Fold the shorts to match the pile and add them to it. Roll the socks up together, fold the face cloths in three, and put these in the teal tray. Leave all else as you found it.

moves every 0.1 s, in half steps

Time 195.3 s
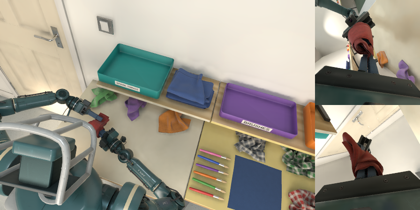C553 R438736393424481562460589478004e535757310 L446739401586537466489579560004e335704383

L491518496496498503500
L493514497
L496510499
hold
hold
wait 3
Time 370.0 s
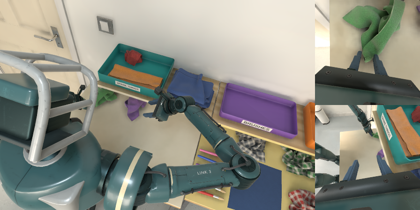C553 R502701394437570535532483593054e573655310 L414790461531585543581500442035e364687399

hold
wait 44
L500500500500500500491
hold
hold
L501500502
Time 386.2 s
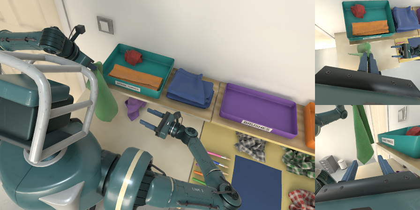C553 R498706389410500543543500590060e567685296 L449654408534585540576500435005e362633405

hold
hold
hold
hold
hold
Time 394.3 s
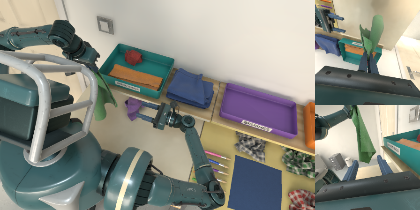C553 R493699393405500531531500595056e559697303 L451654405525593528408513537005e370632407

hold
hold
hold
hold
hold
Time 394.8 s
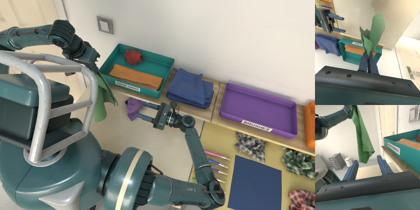C553 R493699393405500531531500595056e559697303 L451654405525593528408513537005e370632407

hold
hold
hold
hold
hold
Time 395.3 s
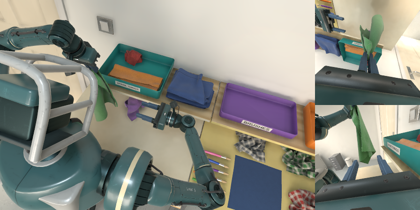C553 R493699393405500531531500595056e559697303 L451654405525593528408513537005e370632407

hold
hold
hold
hold
hold
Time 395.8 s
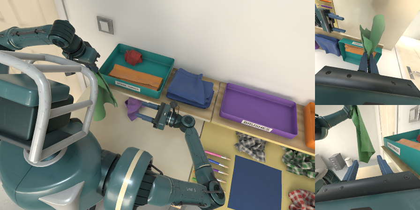C553 R493699393405500531531500595056e559697303 L451654405525593528408513537005e370632407

hold
hold
hold
hold
hold
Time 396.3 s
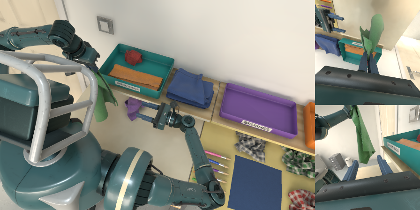C553 R493699393405500531531500595056e559697303 L451654405525593528408513537005e370632407

hold
R494498500500504500500
R489498499500510500500
R484498497500514500500
R479500494500518500500
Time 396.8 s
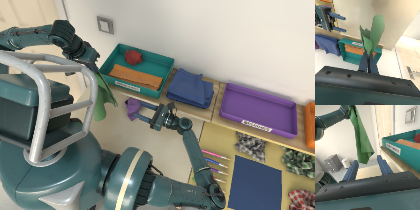C553 R490699393407500538538500593056e559698301 L451654405525593528408513537005e370632407

R475500494500524500500
R473498494500526500500
R473496494500526500500
R473498494500526500500
R473500494501526502500
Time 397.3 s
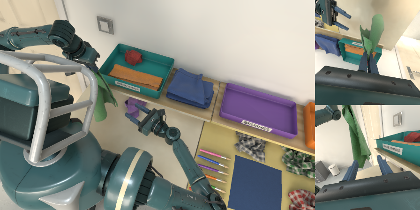C553 R483699392419500559559500581056e559698292 L451654405525593528408513537005e370632407

R472498492501526502500
R472498492500526500500
R474496492500526500500
R475496494500524500500
R477498495500520500500
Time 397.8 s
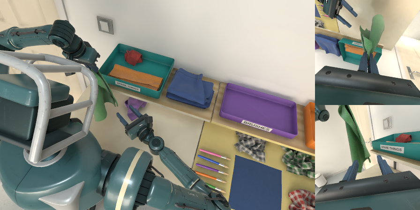C553 R475698390435500576576500565056e561695292 L451654405524593528408513537005e370632407

R484498495500516500500e507492521
R488500496500512500500e500502513
R493500498500508500500
hold
R500500500
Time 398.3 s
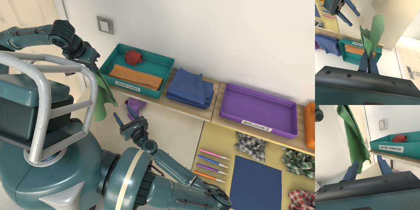C553 R473698389441500581581500559056e562694296 L451654405525593528408513537005e370632407

hold
hold
hold
hold
hold
hold
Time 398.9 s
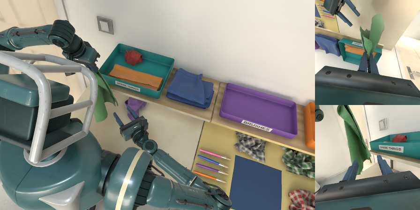C553 R473698389441500581581500559056e562694296 L451654405525593528408513537005e370632407

R497502503
R493502511
R487502519
R483502525
R481502525
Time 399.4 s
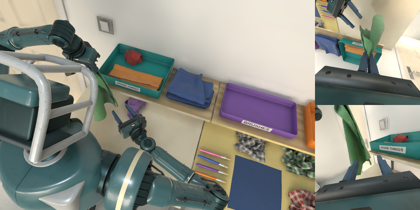C553 R471698393441500581581500559056e561695301 L451654405524593528408513537005e370632407

R479500526
R481500525
R481500525
R485500520
R490500514
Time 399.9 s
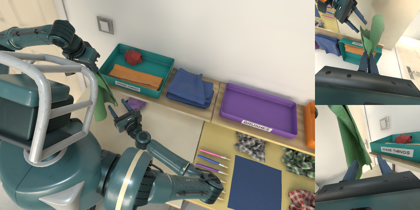C553 R466698399441500581581500559056e559697310 L451654405524593528408513537005e370632407

hold
hold
R500500500
hold
hold
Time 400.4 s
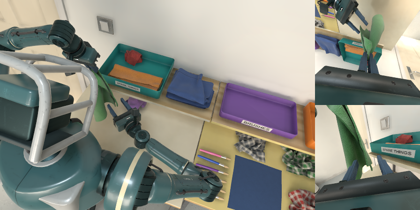C553 R466699400441500581581500559056e558697312 L451654405525593528408513537005e370632407

hold
hold
hold
hold
hold
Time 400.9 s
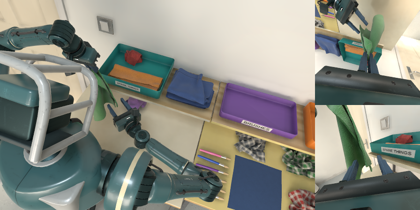C553 R466699400441500581581500559056e558697312 L451654405525593528408513537005e370632407

R500498500500500500489
R500498500500500500478
R500496500
R499496498500500500482
hold
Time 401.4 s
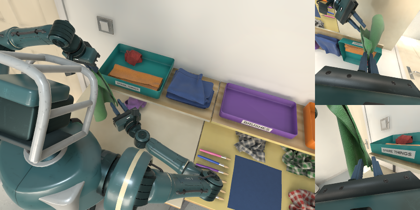C553 R465698400441500581581500559022e558697312 L451654405525593528408513537005e370632407

R500498500500500500486
R500500500
R500502500500500500493
R500504500500500500495
hold
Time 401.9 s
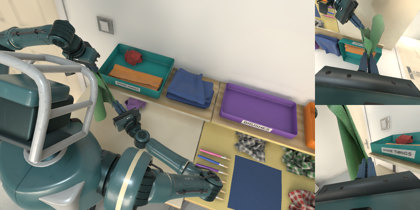C553 R465698400441500581581500559004e558697312 L451654405525593528408513537005e370632407

R498502501
R497502499
R499504498
hold
R500502500
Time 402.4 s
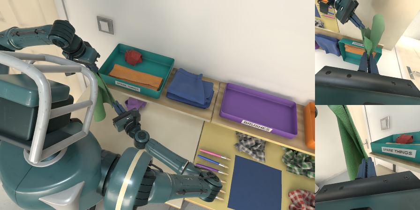C553 R465699400441500581581500559004e558697312 L451654405525593528408513537005e370632407

hold
hold
hold
hold
hold
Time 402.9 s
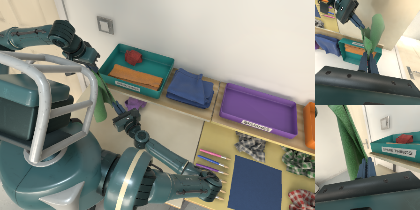C553 R465699400441500581581500559004e558697312 L451655405525593528408513537005e370632407

R502496499502496499500 L494498502497498499500
R506492498504490501500 L488498502492496496500
R508488497507486502500 L482500504488492496500
R509486497509484501500 L480500504485490494500
R509484497508482499500 L478500505482488491500
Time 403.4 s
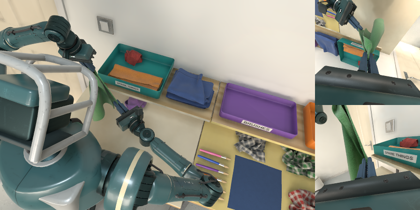C553 R467696399433495574574497567004e558698308 L447654406527594521406520529005e366634407

R511482496508480497500 L477502506482486489500
R511480496509478497500 L475506506480486490500
R513480496508478497500 L477508506480486490500
R511480494507478496500 L479508507480486490500
R511480496506480494500 L480510504480486492500
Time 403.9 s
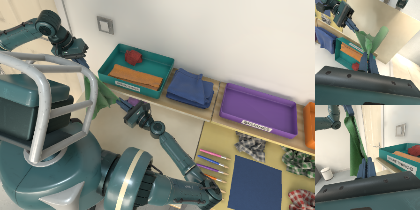C553 R470691398419493558559489580004e557700305 L441657408533594508406532512005e357640405

R511480496506480492500e513480513 L482510504480486492500
R513480496506480492500e514474516 L485512505480484490500
R511478496505480490500e514474518 L487514504480484490500
R511480496503482489500 L487516504480486492500
R511480496502482487500 L488516502480486490500
